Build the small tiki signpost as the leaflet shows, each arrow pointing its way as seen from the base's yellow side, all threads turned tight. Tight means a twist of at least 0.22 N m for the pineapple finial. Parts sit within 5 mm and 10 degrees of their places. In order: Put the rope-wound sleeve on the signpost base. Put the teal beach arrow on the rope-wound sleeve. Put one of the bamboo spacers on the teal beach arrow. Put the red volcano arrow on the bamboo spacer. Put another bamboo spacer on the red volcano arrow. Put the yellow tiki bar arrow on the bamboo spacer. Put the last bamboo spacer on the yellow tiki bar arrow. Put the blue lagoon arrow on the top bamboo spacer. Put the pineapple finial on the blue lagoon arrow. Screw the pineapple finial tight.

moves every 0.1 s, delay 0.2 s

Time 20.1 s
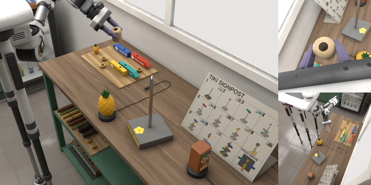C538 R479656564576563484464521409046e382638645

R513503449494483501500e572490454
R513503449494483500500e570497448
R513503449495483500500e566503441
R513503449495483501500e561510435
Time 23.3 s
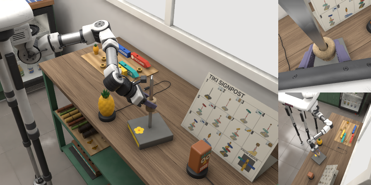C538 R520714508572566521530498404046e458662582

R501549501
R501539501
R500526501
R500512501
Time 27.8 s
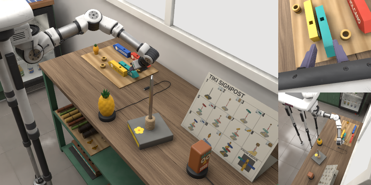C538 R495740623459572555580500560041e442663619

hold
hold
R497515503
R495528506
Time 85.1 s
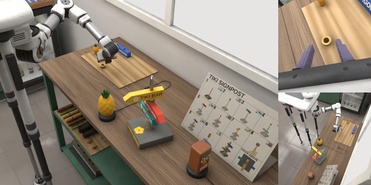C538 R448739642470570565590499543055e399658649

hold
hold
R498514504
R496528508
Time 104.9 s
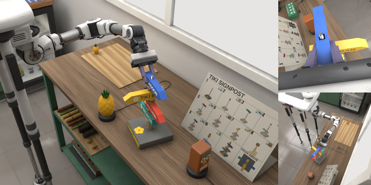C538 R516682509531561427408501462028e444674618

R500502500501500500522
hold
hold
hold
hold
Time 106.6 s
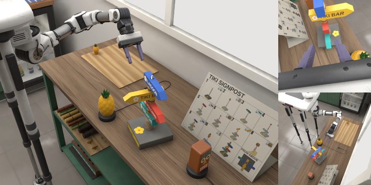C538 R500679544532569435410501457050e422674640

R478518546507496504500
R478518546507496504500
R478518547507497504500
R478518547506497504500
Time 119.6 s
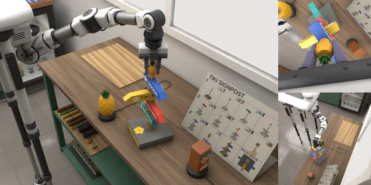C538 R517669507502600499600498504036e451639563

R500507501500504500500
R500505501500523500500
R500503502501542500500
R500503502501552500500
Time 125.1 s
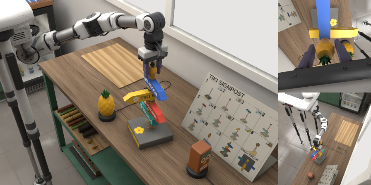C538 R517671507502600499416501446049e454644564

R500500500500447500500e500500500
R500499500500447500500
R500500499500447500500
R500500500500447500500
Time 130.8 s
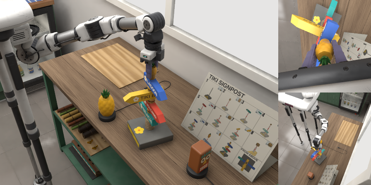C538 R517672506502600499553500585036e455648564

R500501500500496500500
R500500500500477500500
R500500500500457500500
R500500500500448500500
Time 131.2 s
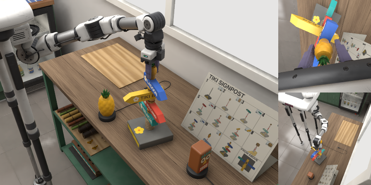C538 R517671507502600499551500586049e455648564

R500500500500447500500
R500500500499446500500
R500500500499446500500
R500499500500447500500
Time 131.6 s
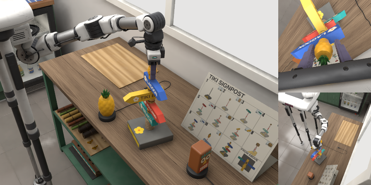C538 R517671507502600499482501598049e455647564

R500499500500447500500
R500500500500446500500
R500501500500446500500
R500500500499447500500
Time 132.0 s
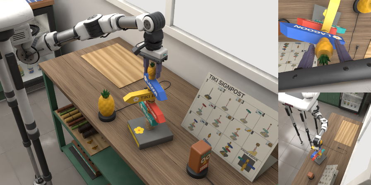C538 R517671507502600499422502563049e454646564

R500500500499447500500
R500500500500446500500
R500500500500446500500
R500500500500447500500e499501501
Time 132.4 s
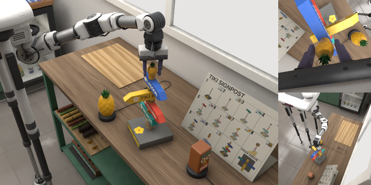C538 R517671507502600498401502487049e454645564

R500500500500447500500
R500500500500446500500
R500499500500446500500
R500500500499447500500
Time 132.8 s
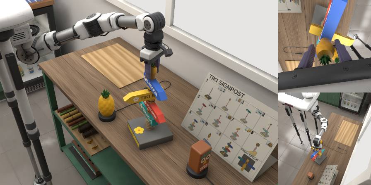C538 R517672507502600499450500413049e454645564

R500500500499447500500
R500500500500446500500
R500500500500446500500
R500500500500447500500
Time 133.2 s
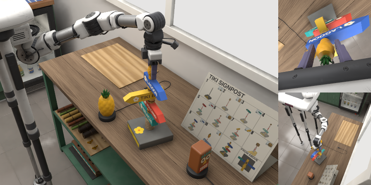C538 R517671507502600498528498404049e453643564

R500500501500447500500
R500500500500446500500
R500500500500446500500
R500499500499447500500
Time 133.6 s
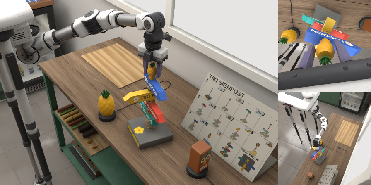C538 R517671507502600499589498455049e452642564

R500499500499451500500
R500500500500469500500
R500500499500489500500
R500500500
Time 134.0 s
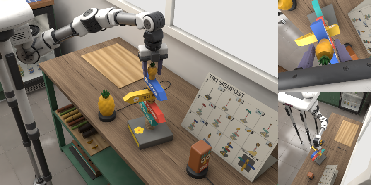C538 R517671507502600498595498531049e451640565

R500500500500500500460
R500500500500500500460
R500500500500500500460
hold
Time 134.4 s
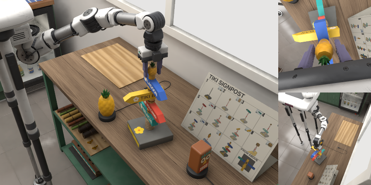C538 R517671507502600499591498541049e451639564

R500500500500500500460
hold
R501500500500504500500
R501500500500523500500
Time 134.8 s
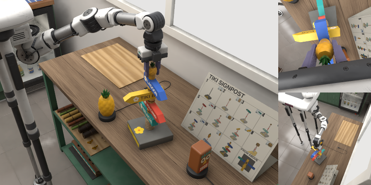C538 R517671507502600498591499541036e451639564

R501500500500543500500
R501500501501552500500
R500500501501554500500
R500500500500554500500
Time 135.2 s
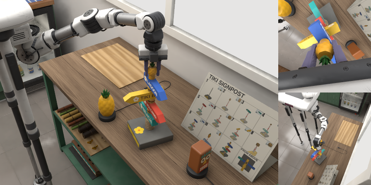C538 R517671507502600498600498509036e452640564

R500500500500553500500
R499500500500553500500
R499500501501554500500
R499500501501554500500
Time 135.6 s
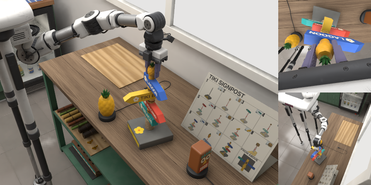C538 R517671506502600498568497427036e453642564

R499500501501554500500
R499500501501554500500
R498500502501554500500
R498500502501553499500
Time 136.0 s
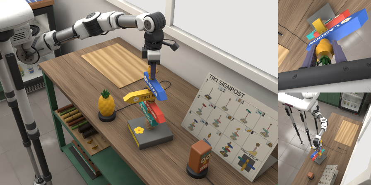C538 R517671506502600498493498400036e453644564

R499500502501553499500
R499500503501554500500
R499500503502554499500
R499500503501553499500
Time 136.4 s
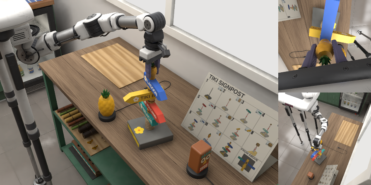C538 R517671506502600497423500437036e454645564

R500500503501553499500
R500500503501554499500
R500500503501554499500
R501500503500553499500
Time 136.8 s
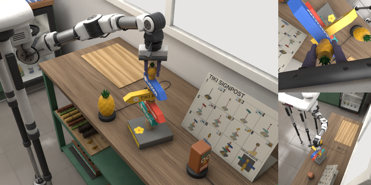C538 R517671506501600498400501502036e454646564

R501500503500553499500
R501500503500554499500
R501500503500554499500
R502500503500553499500
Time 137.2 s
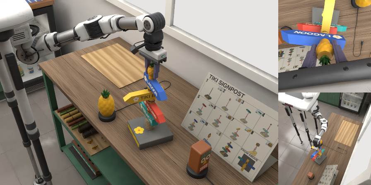C538 R517671506501600499441502581036e455647563

R502500502500553499500
R502500502500553500500
R502500502500550500500
R502500502500531500500
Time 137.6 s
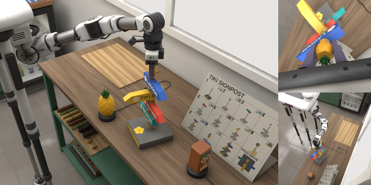C538 R517671506502600499518501598036e455648564

R502500501500511500500
hold
hold
R501499501500499500513
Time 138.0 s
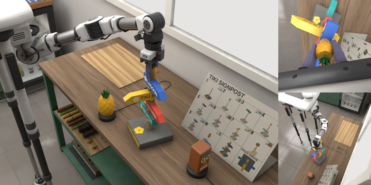C538 R517672506502600499554500584036e455648564

hold
hold
R500500500
R500501500500496500500
R500501500500477500500
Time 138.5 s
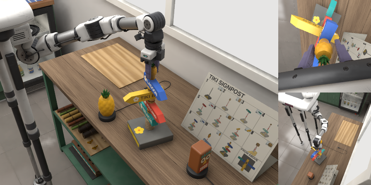C538 R517671507502600499553500585049e455648564

R500500500500457500500
R500499500500448500500
R500500500500447500500
R500500500499447499500
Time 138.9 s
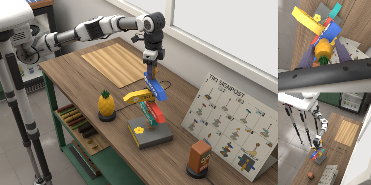C538 R517671507502600499522501597049e455648564

R500500500499446499500
R500499500500446500500
R500500500500446501500
R500500500499446500500
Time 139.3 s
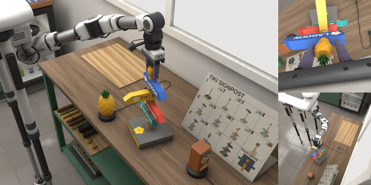C538 R517671507503600498445503583049e455647565

R500500500499447500500
R500500500500447500500
R500500500500446500500
R500500500499446500500
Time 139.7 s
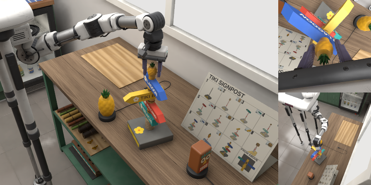C538 R517671507502600498402502517049e454646565

R500500500499446500500e501500500
R500500500500446500500
R500500500500447500500
R500499500500447500500
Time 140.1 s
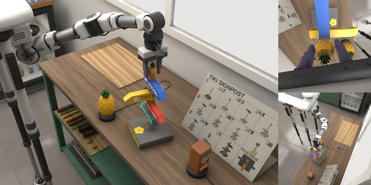C538 R517671507502600498420501440049e454645565

R500500500500446500500
R500500500500446500500
R500500500499446500500
R500500500499447500500
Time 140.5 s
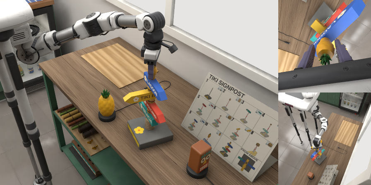C538 R517671507502600499489499401049e453644564

R500500500500447500500
R500500500500446500500
R500500500500446500500
R500500501500446500500
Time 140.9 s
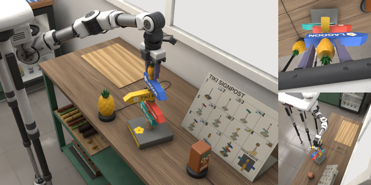C538 R517671507502600499564498423049e453642564

R500500500499447500500
R500499500499447500500
R500500500500450500500
R500500500500469500500
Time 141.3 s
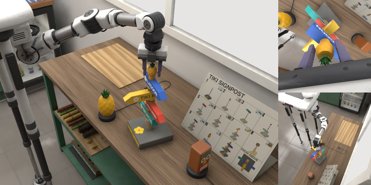C538 R517671507502600498600498494049e452641565

R500500500500489500500
hold
R500500499500500500460
R500500499500500500460
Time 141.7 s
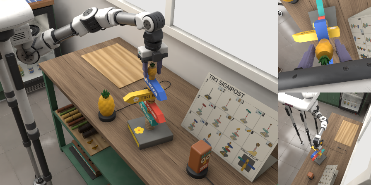C538 R517671507502600499591498541049e451639565

R500500500500500500460
hold
R500500500500501500460
R501500500500500500490
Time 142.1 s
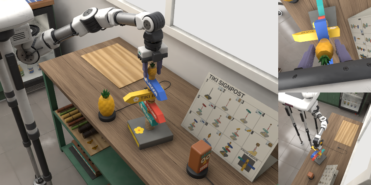C538 R517671507502600499591498542047e451639564

R501500500500504500490
R501500500500523500490
R501500500500543500500
R501500500500552500500
